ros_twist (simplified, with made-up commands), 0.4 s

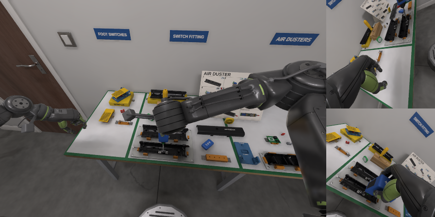R 391 29 235, 2 3 -100, 100 0 2, 36, tips 16 21 124, 20 72 126, 3 72 126, -13 60 120, -28 88 110. L 420 442 146, 0 1 -100, -63 77 1, 18, tips 15 -24 124, 15 -70 125, 6 -43 74, -10 -40 66, -22 -39 60. Base. Camera 104 10 632, 71 5 -70, 7 -100 0

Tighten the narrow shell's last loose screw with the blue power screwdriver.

right_twist: {linear: {x: -0.001, y: -0.043, z: -0.018}, angular: {x: 0.01, y: 0.01, z: -0.62}}
right_gripper: {position: 0.020}
right_thumb: {thumb_x: -0.004, thumb_y: 0.001, thumb_z: 0.000}
right_index: {index_x: 0.000, index_y: 0.000, index_z: 0.000}
right_middle: {middle_x: 0.000, middle_y: 0.000, middle_z: 0.000}
right_ring: {ring_x: 0.000, ring_y: 0.000, ring_z: 0.000}
right_little: {little_x: 0.000, little_y: 0.000, little_z: 0.000}
left_twist: {linear: {x: 0.000, y: 0.000, z: 0.000}, angular: {x: 0.00, y: 0.00, z: 0.00}}
left_gripper: {position: 0.018}
left_thumb: {thumb_x: 0.000, thumb_y: 0.000, thumb_z: 0.000}
left_index: {index_x: 0.000, index_y: 0.000, index_z: 0.000}
left_middle: {middle_x: 0.000, middle_y: 0.000, middle_z: 0.000}
left_ring: {ring_x: 0.000, ring_y: 0.000, ring_z: 0.000}
left_little: {little_x: 0.000, little_y: 0.000, little_z: 0.000}
cmd_vel: {linear: {x: 0.000, y: 0.000}, angular: {z: 0.000}}
